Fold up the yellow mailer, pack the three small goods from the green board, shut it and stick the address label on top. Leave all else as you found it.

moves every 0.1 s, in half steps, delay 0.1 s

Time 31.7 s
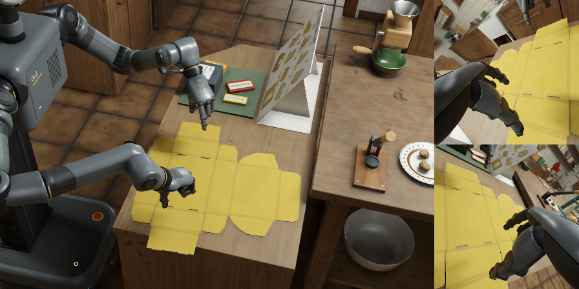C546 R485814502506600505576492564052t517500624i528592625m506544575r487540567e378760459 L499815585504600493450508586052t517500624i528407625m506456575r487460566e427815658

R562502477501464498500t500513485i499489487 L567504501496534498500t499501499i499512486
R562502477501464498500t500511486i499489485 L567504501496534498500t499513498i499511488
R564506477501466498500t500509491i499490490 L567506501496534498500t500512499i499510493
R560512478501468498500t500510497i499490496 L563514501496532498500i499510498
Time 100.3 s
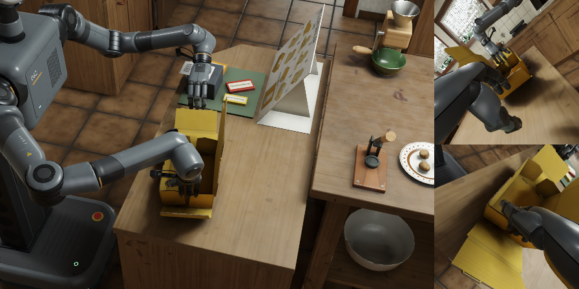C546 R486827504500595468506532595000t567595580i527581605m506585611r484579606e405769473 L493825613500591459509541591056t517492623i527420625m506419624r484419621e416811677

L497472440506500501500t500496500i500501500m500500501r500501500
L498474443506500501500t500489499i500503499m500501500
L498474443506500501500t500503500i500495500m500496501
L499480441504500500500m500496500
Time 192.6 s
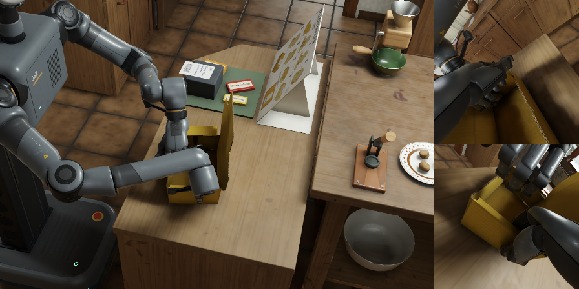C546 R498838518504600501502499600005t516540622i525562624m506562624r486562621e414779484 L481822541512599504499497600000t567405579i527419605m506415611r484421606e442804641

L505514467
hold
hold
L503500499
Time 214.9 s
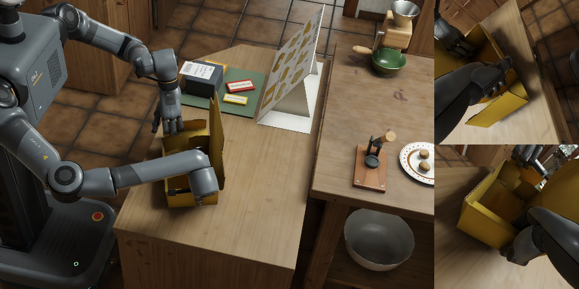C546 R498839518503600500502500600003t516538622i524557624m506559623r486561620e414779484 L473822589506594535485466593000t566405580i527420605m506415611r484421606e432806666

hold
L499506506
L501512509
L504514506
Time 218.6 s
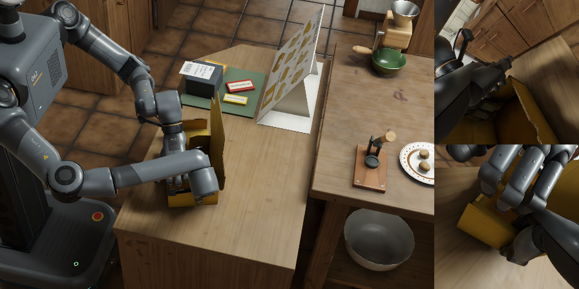C546 R498839518503600500502500600003t516538622i524557624m506559623r486561620e414779484 L479824532512599504488497599000t566405580i527419605m506415611r484421606e441805631

Rt505520492i499490496m500492496r500497499 L504518500500502500500
Rt504517494i500492497m500493497 L504522502
Rt504515495i500493498m500494498r500498499 L501520503
Rt504513496i500494498m500495498r500498500 L500518504
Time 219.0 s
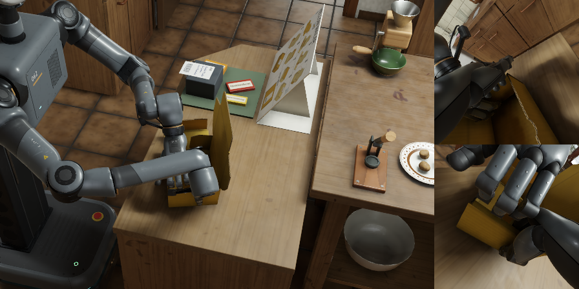C546 R498838518503600500502500600004t516537623i524557624m506559623r486561620e414779484 L480827532512599504489497599000t566405580i527419605m506415611r484421606e440806632

R501508498t504512496 L501524507
R503510499t503512496i500495498 L501530507
Rt503511497 L501534507m500503501
R501510498m500496498 L501538507
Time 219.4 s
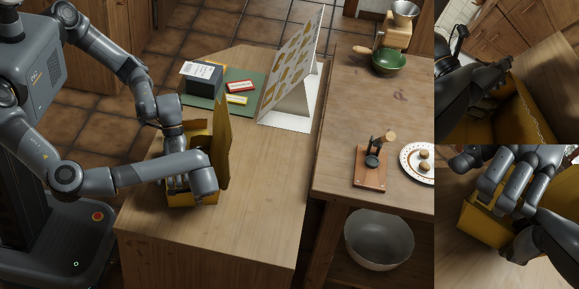C546 R498839518504600500502500600005t517537623i524557624m506559623r486561621e414779485 L480828533513599501489500599000t566405580i527419605m506413610r484421606e439807633

R503512499t503510497i500496499 L501540507m500505502
Ri500496499 L501544507m500506503
R503512499 L501546507m500507503
L501548507m500508503
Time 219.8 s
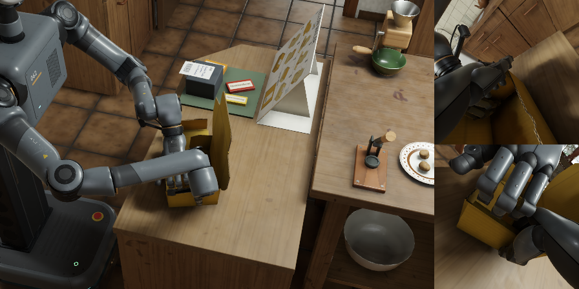C546 R498839518504600500502500600005t516536623i524557624m506559623r486561621e414779485 L480829533515599498489504599000t566405580i527419605m506412609r484421606e438809635

L501550507m500509503
Lm500510503
Lm500511503
Lm500512503
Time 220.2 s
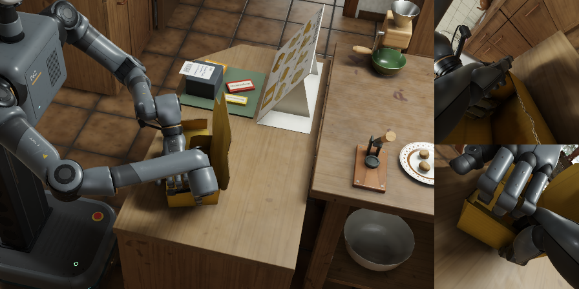C546 R498839518504600500502500600005t516536623i524557624m506559623r486561621e414780485 L480830533515599496489506599000t566405580i527419605m506411610r484421606e437809636

Lm500513503
Rt503514495i500494498m500495498r500497499 L501546507m500513502
R503508497t505526489i499488495m500492496r500496498 L503534503m500514502
R503506497t506535482i499482492m500489495r500494498 L503518499m500514501
L501496498m500514501
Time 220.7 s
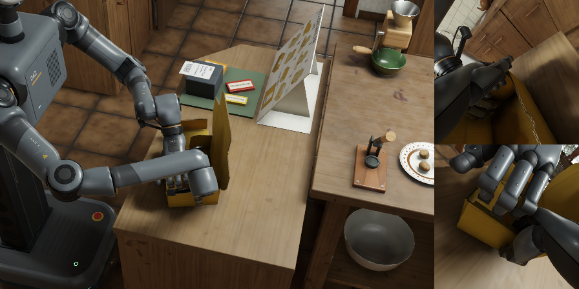C546 R498839518504600500502500600004t516537623i524557624m506559623r486561621e414780485 L480829533515599497489505599000t566405580i527419605m506413612r484421606e437809635

R501504498t507534482i498481492 L498476506m500512500
Rm500488494r500494498 L496458531515500504500m500501499
Ri498481491r500494498 L495456563518500503500m500492498
Rr500494498 L505472585518498503500m500490498
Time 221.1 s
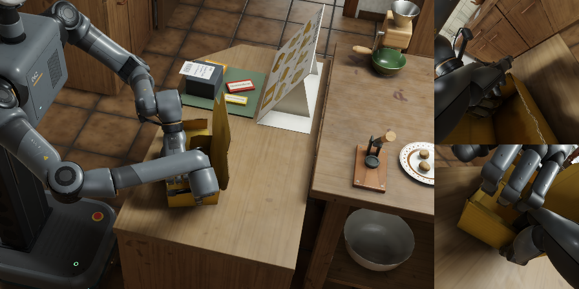C546 R498839518503600500502500600003t516538623i524557624m506559623r486561621e414780484 L479824535512599505489496599000t566405580i527419605m506426612r484421606e440806634

L516488590518498503500m500493499
L525498589518498503500
L528502588518498503500e500492539
L533508586518498503500
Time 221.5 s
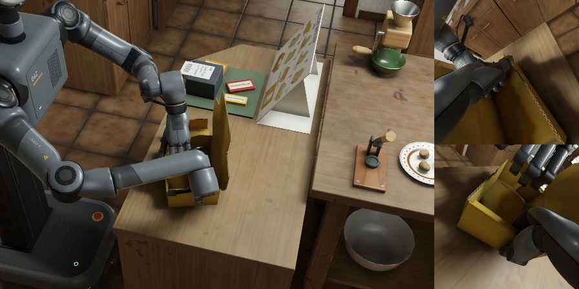C546 R498839518503600500502500600003t516538623i524556624m506559623r486561620e414779484 L482820555510598518487484598000t566405580i527419605m506416611r484421606e442803644

L541514583518498503500
L544520580518498503500
L540520574516498503500
L524512545
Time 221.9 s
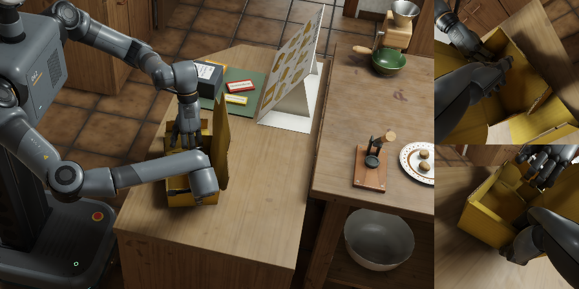C546 R498839518503600500502500600003t516538623i524556624m506559623r486561620e414779484 L488822571508595529487472595000t566405580i527419605m506416611r484421606e442801652

L509504515
L502500501502500501500
hold
hold
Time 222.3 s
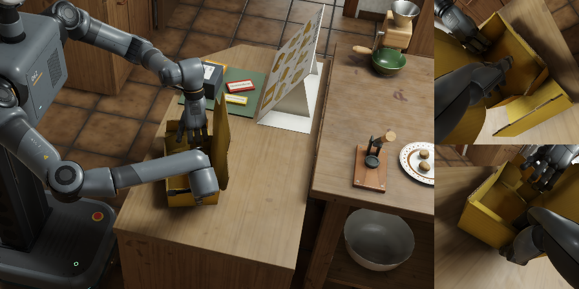C546 R498839518503600500502500600003t516538623i524556624m506559623r486560620e414779484 L493824580506594534486467593000t566405580i527419605m506416611r484421606e442800654

L506498522
L510494543
L511496546
L508498536
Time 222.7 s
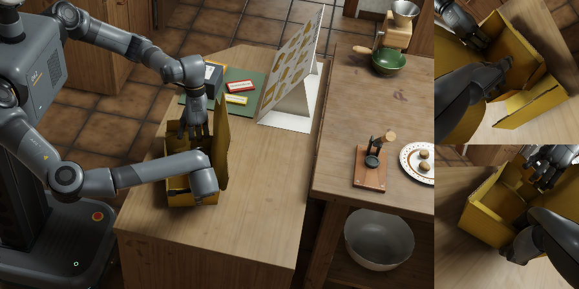C546 R498839518503600500502500600003t516538623i524557624m506559623r486560620e414779484 L494823584506594534486467593000t566405580i527419605m506416611r484421606e441800657

L505504519
L501512507
L497514501
L494514499
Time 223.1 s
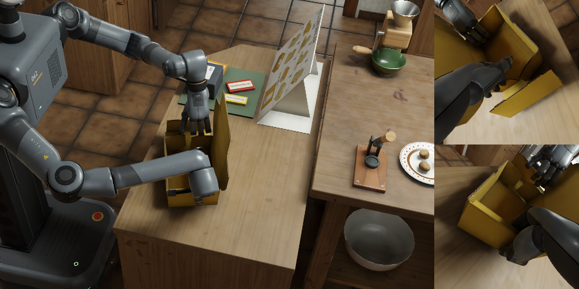C546 R498839518503600500502500600003t516538623i524557624m506559623r486560620e414779484 L495824589506594534487467593000t566405580i527419605m506416611r484421606e440800661

L492514499m500499500
L490516498
L492518499m500498501
L491518501
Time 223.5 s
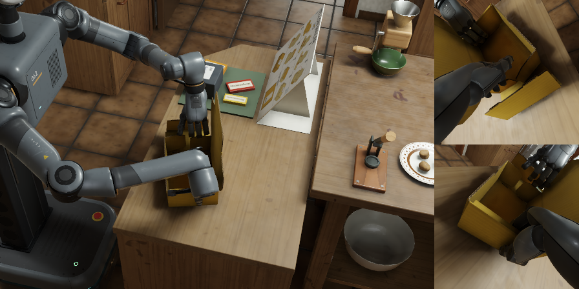C546 R498839518503600500502500600003t516538623i524557624m506559623r486560620e414779485 L493826589507594534486467594000t566405580i527419605m506417610r484421606e438801662

L491520501m500497502
L493516501
L495500502m500496503
L492482503
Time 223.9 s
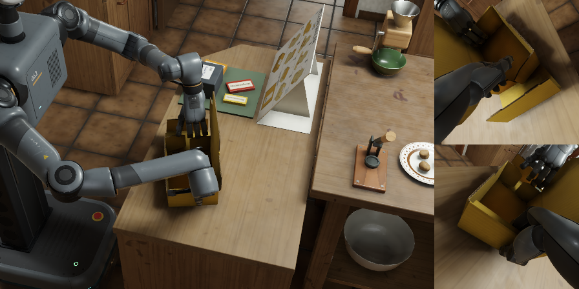C546 R498839518503600500502500600003t516538623i524557624m506559623r486560620e414779485 L492826588507594532486469594000t566405580i527419605m506417609r484421606e437802662

L472476505m500497502
L449480508m500501500
L424494509m500501499
L418504508m500502499
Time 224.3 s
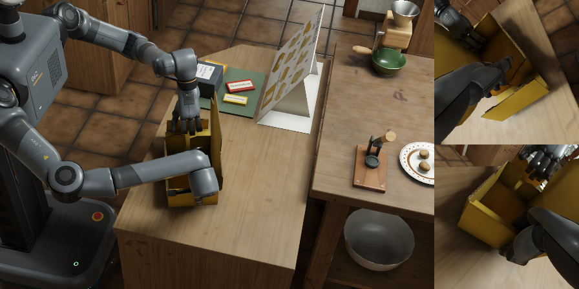C546 R498839518503600500502500600003t516538623i524557624m506559623r486560620e414779484 L487823589506594534486467593000t566405580i527419605m506413612r484421606e436802664

L447510506m500501499
L482514501
Rt506534482m500489495 L502516494
L509514493
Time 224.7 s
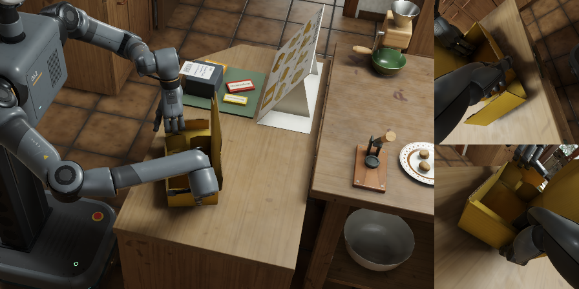C546 R498839518503600500502500600003t516538623i524557624m506559623r486560620e414779484 L474824591506594534486467593000t566405580i527419605m506415611r484421606e431805668

L512514492
L512516492
L512518492502500501500m500498501
L512520492
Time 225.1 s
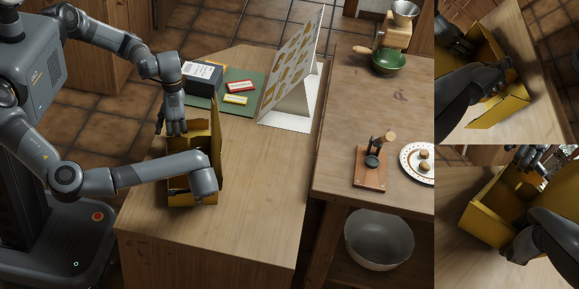C546 R498839518503600500502500600003t516538623i524557624m506559623r486560620e414779484 L476825589507594533486468594000t566405580i527419605m506417610r484421606e432805667

L509520495m500496502
L507522499
Lm500496503
hold
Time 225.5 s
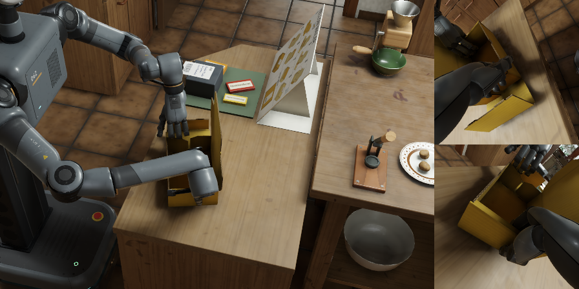C546 R498839518503600500502500600003t516538623i524557624m506559623r486560620e414779485 L477826587508594532486469594000t566405580i527419605m506417609r484421606e432806666

hold
Lm500496503
hold
Lm500496503
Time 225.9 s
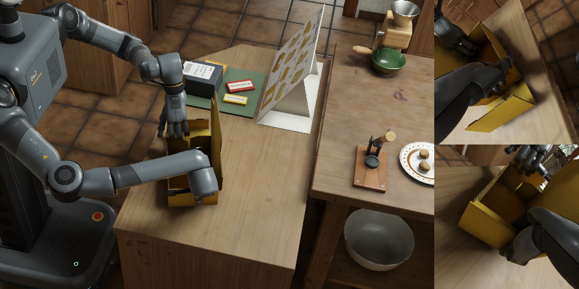C546 R498839518504600500502500600003t516538623i524557624m506559623r486560620e414779485 L477826587508595531486470595000t566405580i527419605m506416610r484421606e432806666

Lm500496503
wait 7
Lm500498502
hold
hold
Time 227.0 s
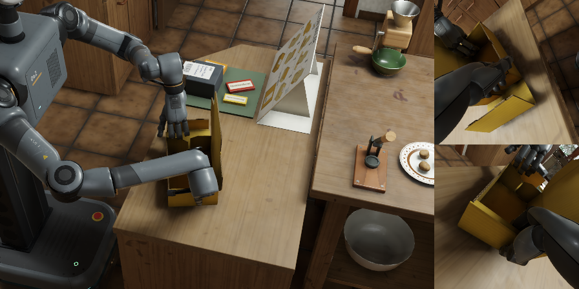C546 R498839518503600500502500600003t516538623i524557624m506559623r486560620e414779485 L478826587508595531486470595000t566405580i527419605m506415611r484421606e432806666

hold
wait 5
Lm500497501
hold
hold
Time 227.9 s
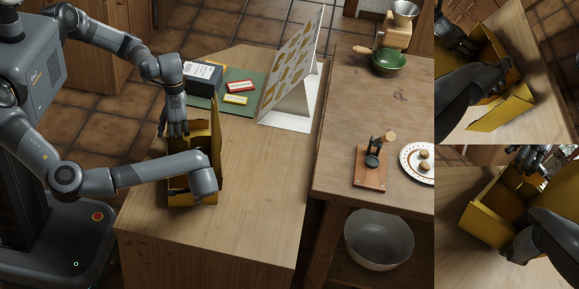C546 R498839518503600500502500600003t516538623i524557624m506559623r486560620e414779485 L478826587508595531486470595000t566405580i527419605m506416611r484421606e432806666

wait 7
Lm500497502
hold
hold
hold
Lm500498503
hold
hold
Lm500497502
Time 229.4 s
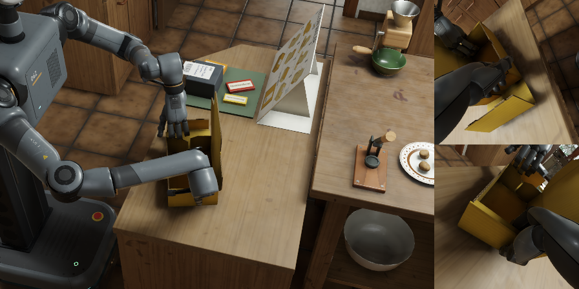C546 R498839518503600500502500600003t516538623i524557624m506559623r486560620e414779485 L478826587508595531486470594000t566405580i527419605m506416611r484421606e432806666

hold
hold
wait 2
Lm500497501
hold
